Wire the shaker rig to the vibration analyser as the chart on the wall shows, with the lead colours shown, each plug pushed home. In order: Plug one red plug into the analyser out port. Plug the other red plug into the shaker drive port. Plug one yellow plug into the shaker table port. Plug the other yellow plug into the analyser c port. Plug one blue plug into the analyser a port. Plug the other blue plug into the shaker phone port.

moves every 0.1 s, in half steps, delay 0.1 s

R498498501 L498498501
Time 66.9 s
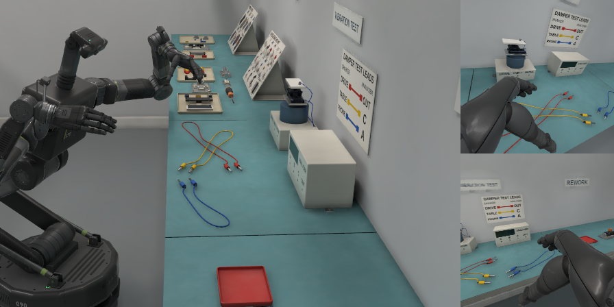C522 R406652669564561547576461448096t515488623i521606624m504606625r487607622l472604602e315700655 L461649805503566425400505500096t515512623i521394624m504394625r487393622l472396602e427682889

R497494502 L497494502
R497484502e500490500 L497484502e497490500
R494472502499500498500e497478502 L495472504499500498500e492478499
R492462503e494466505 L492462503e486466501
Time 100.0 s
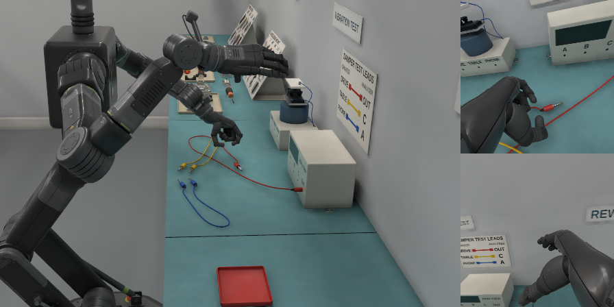C522 R520588590543561567589461478096t515488623i521606624m504606625r487607622l472604602e425624541 L504692731516591461408500461014t517474607i518432608m506456574r490460566l479461559e422639799

hold
hold
hold
hold
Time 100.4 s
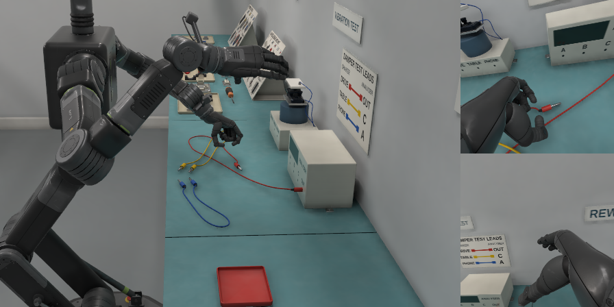C522 R520589589543561567589461478096t515488623i521606624m504606625r487607622l472604602e425624541 L504692730516591461408500461014t517474607i518432608m506456574r490460566l479461559e422639799

hold
hold
L500498500
hold
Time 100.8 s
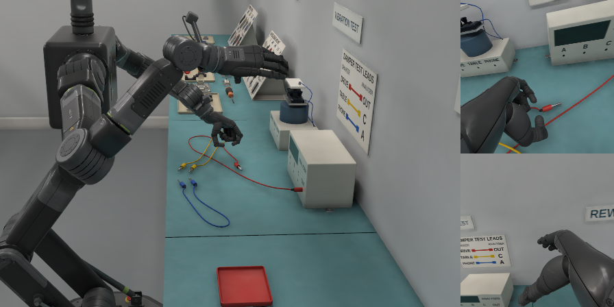C522 R520588589543561567589461478096t515488623i521606624m504606625r487607622l472604602e425624541 L504692730516591461408500461014t517474607i518432608m506456574r490460566l479461559e422639799

hold
L507512500
L518528497500502500500
L532550494500504500500
L539564492500504500500
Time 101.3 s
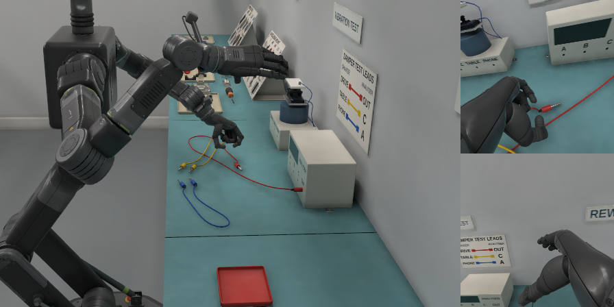C522 R520588589543561567589461478096t515488623i521606624m504606625r487607622l472604602e425624541 L506694730516591461408500462014t517474607i518432608m506456574r490460566l479461559e423640798

L531564492
L517552493
L506540495499500498500
L502528499
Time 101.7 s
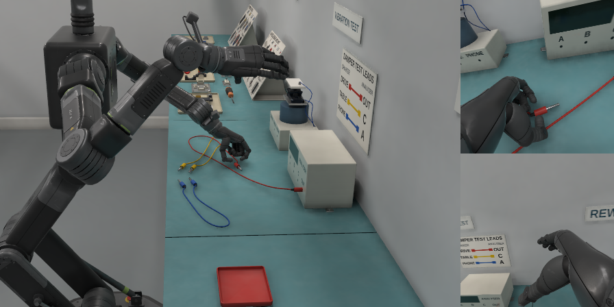C522 R520589589543561567589461478096t515488623i521606624m504606625r487607622l472604602e425624541 L512706728515591461407500463014t517474607i518432608m506456574r490460566l479461559e426647793

L500516500
L500504500500500500500
Lt501500500
Lt501497500i500503500
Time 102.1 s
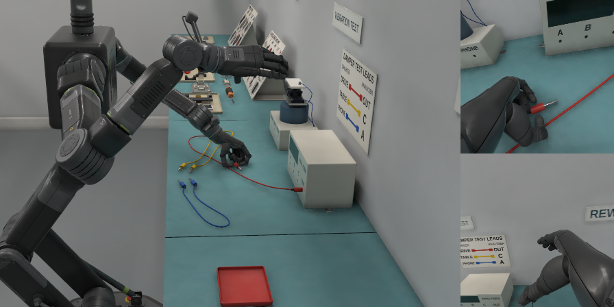C522 R520588589543561567589461478096t515488623i521606624m504606625r487607622l472604602e425624541 L512710728515591460407500464014t517474606i518432608m506456574r490460566l479461559e426649791

Lt501495500i500505500
hold
Li500505500
Li500505500
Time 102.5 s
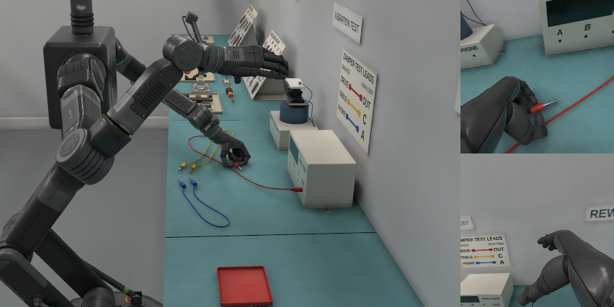C522 R520588589543561567589461478096t515488623i521606624m504606625r487607622l472604602e425624541 L512710727515591460407500464009t517471607i518437608m506456574r490460566l479461559e426649791

Lt500497499i501505500
Lt500497500i501505500
Lt500496500i501505500
Lt500499500i500501500
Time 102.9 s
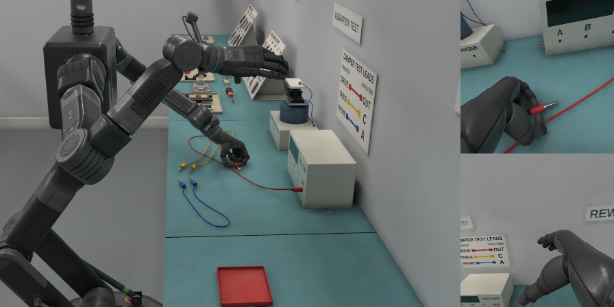C522 R520588589543561567589461478096t515488623i521606624m504606625r487607622l472604602e425624541 L512710727515591461407500463004t518469607i519442608m506456574r490460566l479461559e426649791

Lt501493496i501507496m500500499r500500499l500500499
Lt501485492i502514491m500500497r500500497l500500497
Lt502481489i504518488l501500497
L501498502i503517489m500500497r500500497
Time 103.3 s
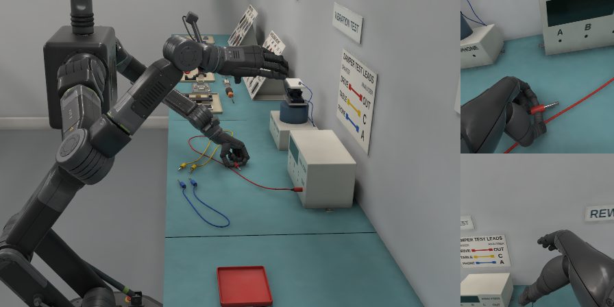C522 R520589589543561567589461478096t515488623i521606624m504606625r487607622l472604602e425624541 L512710727515591461407500463002t518467606i520444608m506456572r490460564l479461557e426649791

L501488502t502483491i502516490m500500497r500500497l501499498
L501476502t502488494i502512494m500500497l501499498
L500458503t501492496i502509496m500500497r500500497l500500498e507478512
L498446501t501491496m500500497r500500497l500500498e507472517
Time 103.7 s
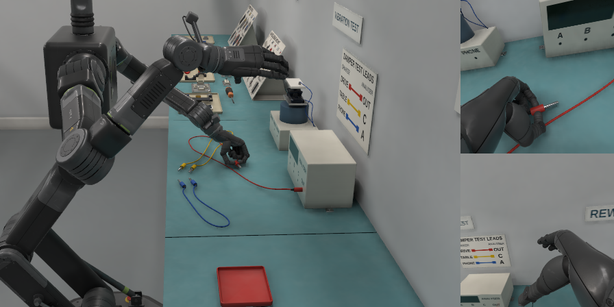C522 R520589589543561567589461478096t515488623i521606624m504606625r487607622l472604602e425624541 L512707727515591461407500463001t518466606i519444608m506456568r490460561l479460555e426648792

L498440501m500500497l500500498
L500440500m500500497r500499497l500499498
L501452502
L500466500m500499498l500499499
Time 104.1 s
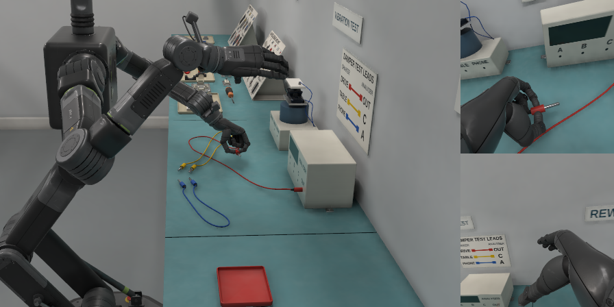C522 R520588589543561567589461478096t515488623i521606624m504606625r487607622l472604602e425624541 L512696728516591461407500463001t517466607i520443608m506456565r490459558l479460552e427643795

L501482502
L500492503r500499499l500499499
hold
hold
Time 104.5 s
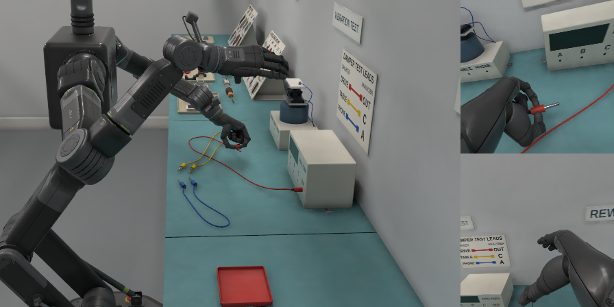C522 R520588589543561567589461478096t515488623i521606624m504606625r487607622l472604602e425624541 L512693728515591461407500463002t517466607i520443608m506455563r490459556l478459551e428641796

Lr499498499
L501500509500498500500
L502500523500492500500
L503500548500482500500
L503500572500472500500
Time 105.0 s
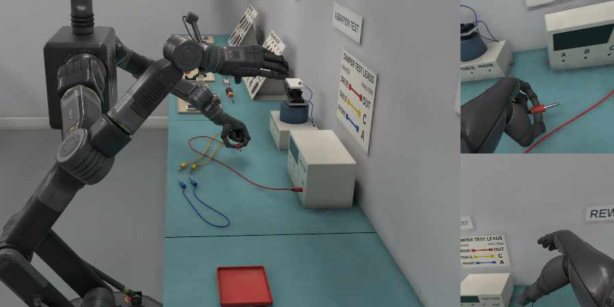C522 R520589589543561567589461478096t515488623i521606624m504606625r487607622l472604602e425624541 L513693730517591461408500460002t517466607i520444608m506455563r490457556l478458551e427641796

L504500591500464500500e474482519
L507500601500460500500e476480518
L508502606501458502500e477482517
L507502604501458502500e482486513
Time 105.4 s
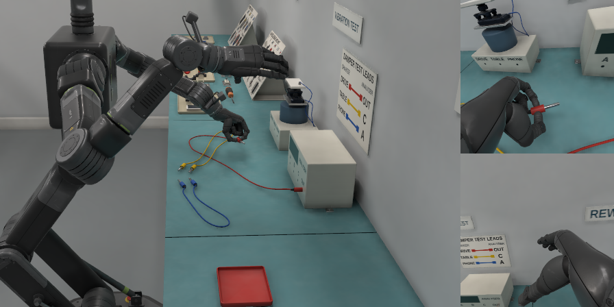C522 R520588589543561567589461478096t515488623i521606624m504606625r487607622l472604602e425624541 L514693749526591466421500439002t517466607i520444608m506455563r490457556l478458551e422638799

L507500604500458500500
L507500604500458500500
L508500606501458502500
L510500605501456502500
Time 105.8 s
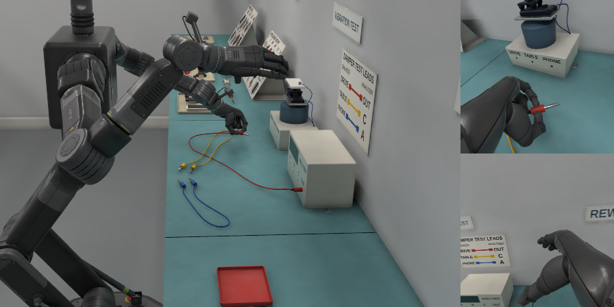C522 R520588589543561567589461478096t515488623i521606624m504606625r487607622l472604602e425624541 L516693770534591475442499419002t517466607i520444608m506455563r490457556l478458551e418636802

L510500605503456500500
L508500603502458499500e506494501
L507500604500458500500t502490495i501510494
L508500606501458502500
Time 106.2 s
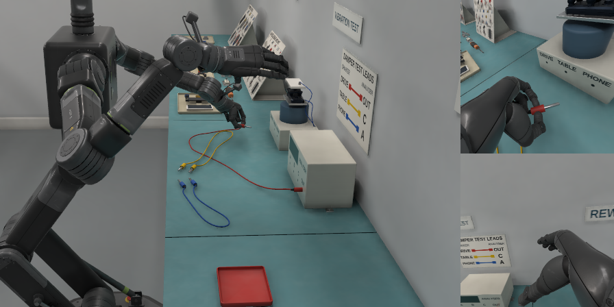C522 R520588589543561567589461478096t515488623i521606624m504606625r487607622l472604602e425624541 L518694791539591486468499405002t517466607i520444608m506455563r490457556l478458551e418635802

L515504598501458502500
L525508588502458499500t501489494i500511494
L542516571502460499500t502487493i500513493
L558524549501462502500t502485492i501514491
